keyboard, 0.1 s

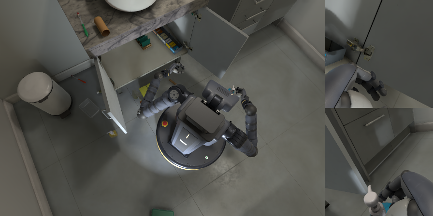R 545 1273 587, -64 57 51, 62 0 79, 10, tips 15 30 124, 15 64 126, 6 45 63, -10 43 56, -22 42 51. L 184 1313 787, 90 43 -6, -14 16 -98, 16, tips 15 -32 124, 24 -62 125, 6 -63 125, -10 -40 66, -21 -39 60. Base. Camera 1621, 1 94 33, 100 -1 0

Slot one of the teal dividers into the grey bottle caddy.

R> x10 L> a18 r1 w15 k1 q3
